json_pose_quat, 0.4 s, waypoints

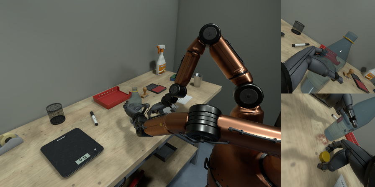R 432 -288 14, 1 0 -100, 96 -27 1, 49, tips 12 8 104, 20 70 106, 5 70 106, -9 34 55. L 545 -297 118, -30 -95 -6, -95 31 0, 81, tips 13 10 103, 18 -89 104, 3 -89 105, -11 -90 102. Camera 533 496 614, -2 -88 -48, -100 3 -2
{"right": {"position": [0.432, -0.288, 0.014], "rotation": [0.002, 0.797, 0.603, 0.004], "gripper": 0.049, "thumb": [0.012, 0.008, 0.104], "index": [0.020, 0.070, 0.106], "middle": [0.005, 0.070, 0.106], "ring": [-0.009, 0.034, 0.055]}, "left": {"position": [0.545, -0.297, 0.118], "rotation": [0.555, 0.429, -0.587, 0.404], "gripper": 0.081, "thumb": [0.013, 0.010, 0.103], "index": [0.018, -0.089, 0.104], "middle": [0.003, -0.089, 0.105], "ring": [-0.011, -0.090, 0.102]}}

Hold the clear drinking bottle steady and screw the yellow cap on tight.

{"right": {"position": [0.431, -0.288, 0.015], "gripper": 0.033, "thumb": [0.012, 0.017, 0.104], "index": [0.020, 0.062, 0.106], "middle": [0.005, 0.061, 0.106]}, "left": {"gripper": 0.078, "index": [0.018, -0.079, 0.105], "middle": [0.003, -0.080, 0.105], "ring": [-0.010, -0.081, 0.102]}}
